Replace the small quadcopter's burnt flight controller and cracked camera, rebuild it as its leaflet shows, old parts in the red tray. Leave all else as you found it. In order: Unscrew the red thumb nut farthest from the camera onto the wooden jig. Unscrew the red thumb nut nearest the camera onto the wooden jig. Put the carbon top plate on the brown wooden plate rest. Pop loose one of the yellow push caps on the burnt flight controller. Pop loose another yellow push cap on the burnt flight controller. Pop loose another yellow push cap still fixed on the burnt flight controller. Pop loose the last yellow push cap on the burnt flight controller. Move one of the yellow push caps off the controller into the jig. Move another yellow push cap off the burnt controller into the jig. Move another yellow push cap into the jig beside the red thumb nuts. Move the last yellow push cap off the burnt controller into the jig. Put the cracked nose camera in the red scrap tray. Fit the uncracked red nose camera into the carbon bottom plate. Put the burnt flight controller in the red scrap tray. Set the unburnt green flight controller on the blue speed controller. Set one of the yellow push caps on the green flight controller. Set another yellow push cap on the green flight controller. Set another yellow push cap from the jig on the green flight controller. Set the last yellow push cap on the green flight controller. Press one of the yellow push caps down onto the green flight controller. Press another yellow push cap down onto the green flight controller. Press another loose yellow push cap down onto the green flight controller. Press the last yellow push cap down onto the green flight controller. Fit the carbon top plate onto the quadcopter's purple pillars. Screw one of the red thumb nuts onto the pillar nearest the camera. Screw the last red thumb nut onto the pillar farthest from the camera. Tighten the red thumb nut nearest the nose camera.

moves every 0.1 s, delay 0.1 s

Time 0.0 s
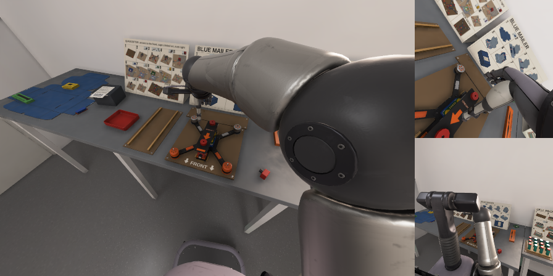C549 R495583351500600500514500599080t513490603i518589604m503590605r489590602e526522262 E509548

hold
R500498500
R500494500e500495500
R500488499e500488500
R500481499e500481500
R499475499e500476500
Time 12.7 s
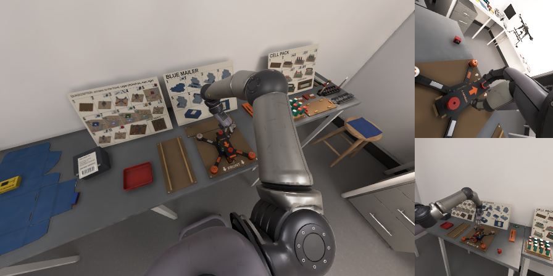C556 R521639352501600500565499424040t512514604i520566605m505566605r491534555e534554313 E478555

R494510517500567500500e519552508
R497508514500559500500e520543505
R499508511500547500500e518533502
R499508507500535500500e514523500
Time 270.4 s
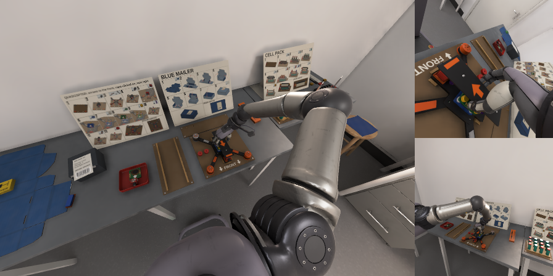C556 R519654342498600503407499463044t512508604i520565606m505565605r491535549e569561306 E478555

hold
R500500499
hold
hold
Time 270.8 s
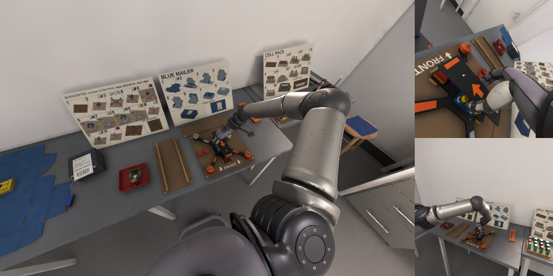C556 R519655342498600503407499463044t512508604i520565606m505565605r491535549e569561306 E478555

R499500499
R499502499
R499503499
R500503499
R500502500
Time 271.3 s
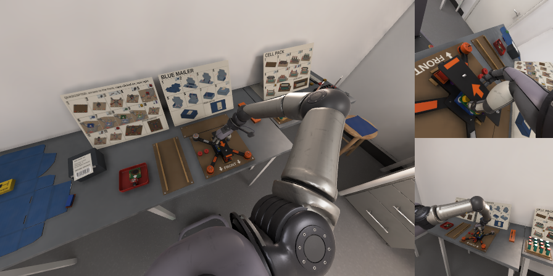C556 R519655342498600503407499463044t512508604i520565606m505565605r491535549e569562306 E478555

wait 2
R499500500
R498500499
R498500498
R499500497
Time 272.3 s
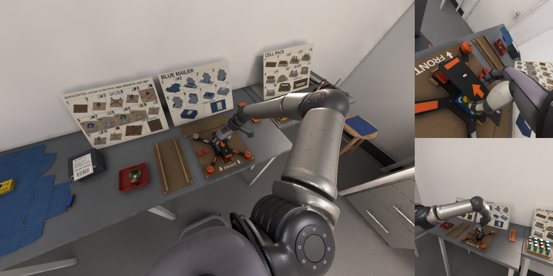C556 R519656342498600503407499463044t512508604i520565606m505565605r491535549e569562306 E478555

R498500502
R497500500
R497500498
R498499497
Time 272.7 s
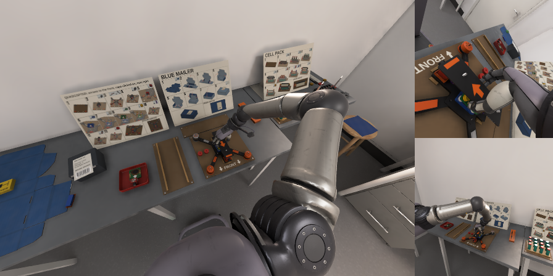C556 R519656343498600503407499463044t512508604i520565606m505565605r491535549e569562307 E478555

R500499498t500506500i500497500
Rt500502500i500499500m500499500
Rt500499500i500501500m500501500
Rt500498500i500502500m500503500
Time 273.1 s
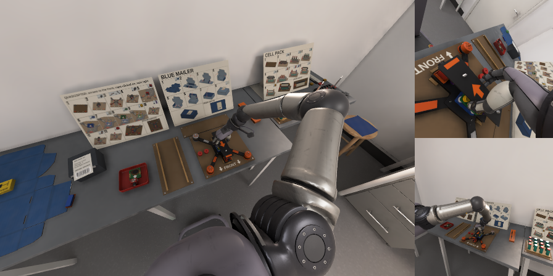C556 R518656342498600503407499463045t512507604i520565606m505565605r491535549e569562306 E478555

Rt500497500i500504500m500504500
Rt500496500i500505500m500505500
Ri500507500m500506500r500499503
Rt501500500m500505500r500499504
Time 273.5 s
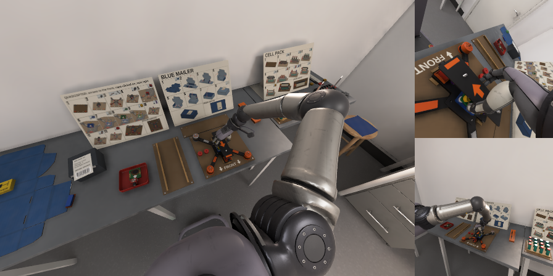C556 R519656342498600503407499463054t512504604i520570606m505570605r491535549e569562306 E478555

Rr500499504
Rt500501500r500500503
Rt500501500r500500502
hold
hold
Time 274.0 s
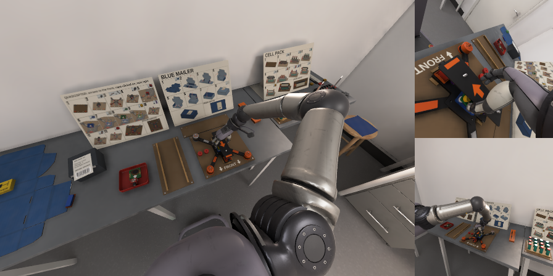C556 R519656342498600503407499463057t513504604i520574606m505574605r491534555e569562306 E478555

R499490499r500500501
R499480499500499500500
R496468499500493500500
R490463497500483499500t500504500i500497500m500496500
R481469495500466499500t500505500i500496500m500495500
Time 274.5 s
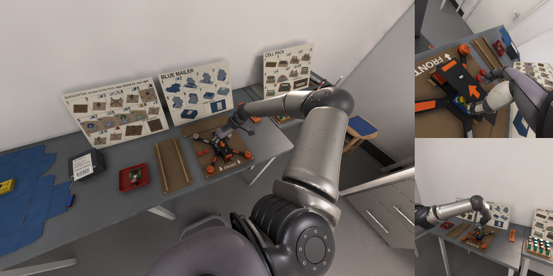C556 R518651342498600503408499461057t513504604i520574606m505574605r491534556e569560305 E478555

R472481493499450498500t500505500m500495500
R465491491498437498500t500505500i500496500m500496500
R462498490498431498500t500501500i500500499m500499500
R461503489498430498500t500505500i500498500m500497500r500500499
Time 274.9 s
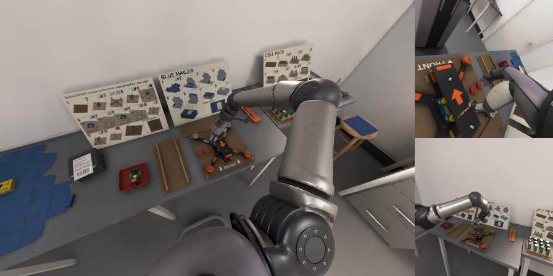C556 R512644341498600502433501425046t513510604i520569606m505568605r491534556e559557310 E478555

R463510489499434498500t500501500i500498500m500499500r500499500
R472523490499451499500t500504500i500497500m500498500r500500499
R482535493499469499500t500499500i500499500m500500499r500500501
R492539496t500499500m500500499
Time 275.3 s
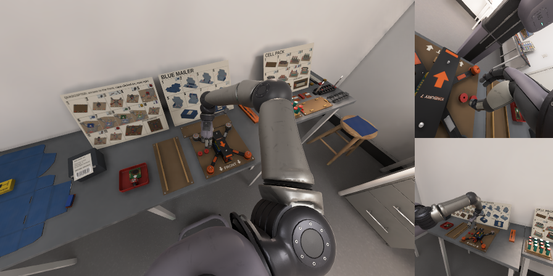C556 R501646338500600500498500400041t513513605i520567605m505567605r491534555e538562315 E478555

R497535498m500501500
R499523499
Rr500500499
R499504499501500500500
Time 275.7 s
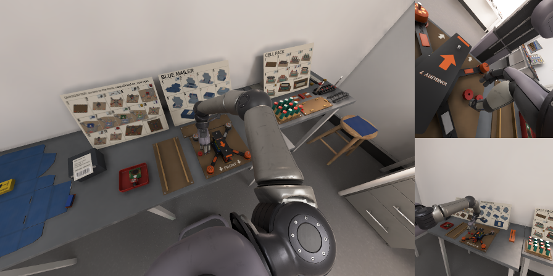C556 R499658337500600499511499401042t513512605i520567605m505567605r491534556e531570316 E478555

hold
hold
hold
R500508499t500503500i500497500m500496500
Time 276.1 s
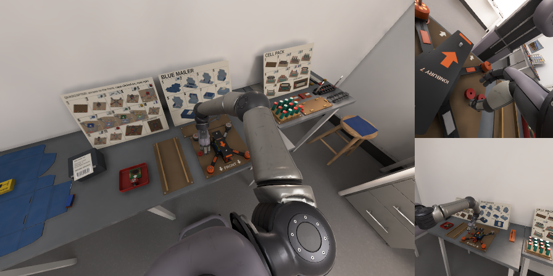C556 R499659337500600499511499401042t513512605i520567605m505567605r491534555e531571316 E478555

R500516498501500500500t500504500i500498500m500498500
R500522498t500503500i500497500m500497500
R500522498t500504500i500498500
R500515499i500497500m500497500
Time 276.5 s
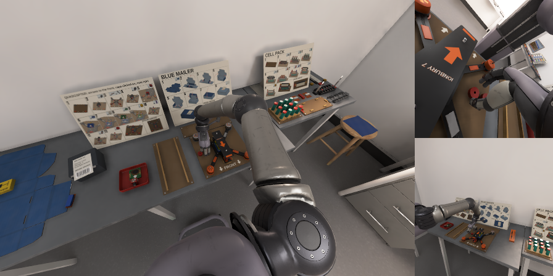C556 R499664337500600500511500401036t513515605i520564605m505564605r491534555e530573316 E478555

R500508499t500504500i500495500m500495500
Rt500504500i500495500
Rt500504500i500495500m500495500
Rt500504500i500495500m500495500
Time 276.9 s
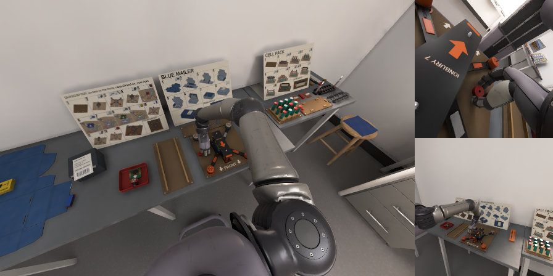C556 R499667337500600500511500401027t513519605i520559605m505559605r491534555e529576316 E478555

Rt499505500i500495500m500495500
Rt499505500i500494500m500495500
Rt500501500i500499500m500499500
Rt501506498i499497499m500498499
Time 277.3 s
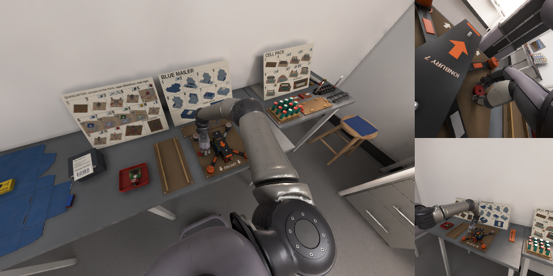C556 R499667337500600500511500401020t512522605i520555606m505555606r491534555e529576316 E478555

Rt501511497i499495498m500496498r500500498
Rt502514496i499493498m500495498
Rr500500498
Ri499492498m500494498r500500498
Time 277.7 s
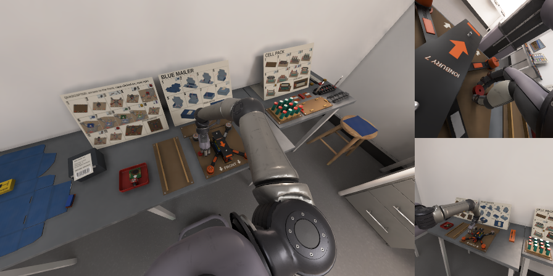C556 R499667337500600500511500401018t513523604i520555606m505554605r491534553e530576316 E478555

Rr500500498
Rr500500498
hold
Rr500500498
hold
R499498499r500501498
R499491499
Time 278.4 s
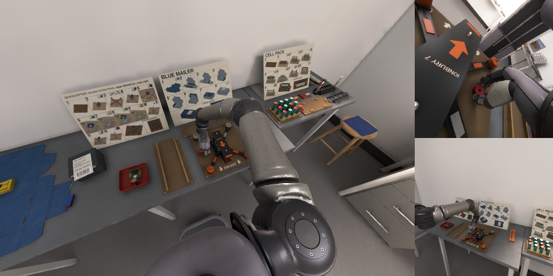C556 R499667337500600500511500401018t513523604i520554606m506554605r491534550e529576316 E478555

R499482499
R500470499r500501498
R501460498
R508452497
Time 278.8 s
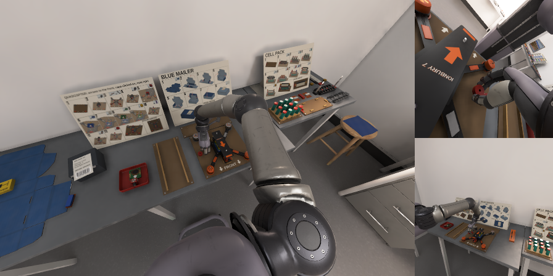C556 R499661337500600500511500401018t513523604i520554606m506554605r491535548e531573316 E478555

R517450494
R533461491
R547476488
R552489486
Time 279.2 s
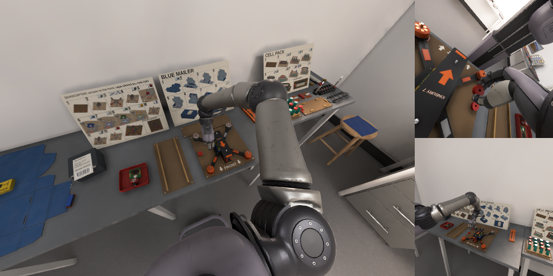C556 R505648336500600501511501401018t513523604i520554606m506554605r491536547e538561315 E478555

R549496487
R540499489
R530500491
R519500494
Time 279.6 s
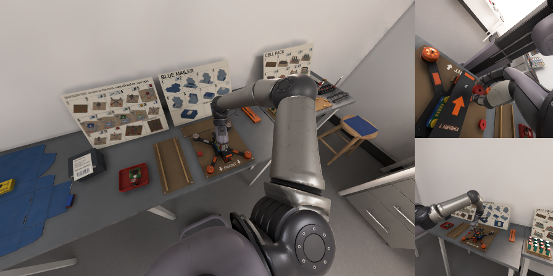C556 R520646332500600501511501401018t513523604i520554606m506554605r491536547e550556312 E478555

hold
hold
hold
hold
R499506500
